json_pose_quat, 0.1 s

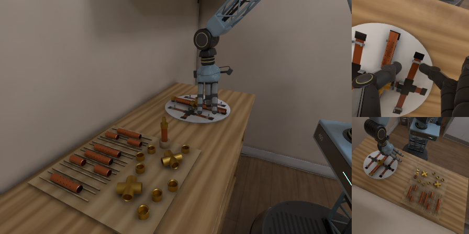R 582 -210 75, -14 3 -99, -3 100 3, 37, tips 0 -31 176, 30 117 164, 0 29 178, -30 117 164. Base. Camera 498 631 437, 25 -85 -47, -96 -29 1
{"arm": {"position": [0.582, -0.210, 0.075], "rotation": [0.072, 0.016, -0.997, -0.015], "gripper": 0.037, "thumb": [0.000, -0.031, 0.176], "index": [0.030, 0.117, 0.164], "middle": [0.000, 0.029, 0.178], "ring": [-0.030, 0.117, 0.164]}, "base": [0.000, 0.000, 0.000]}

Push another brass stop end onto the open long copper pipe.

{"arm": {"position": [0.590, -0.149, 0.092], "rotation": [0.141, 0.148, -0.979, -0.001], "index": [0.030, 0.121, 0.160], "ring": [-0.030, 0.124, 0.157]}, "base": [0.000, 0.000, -0.001]}
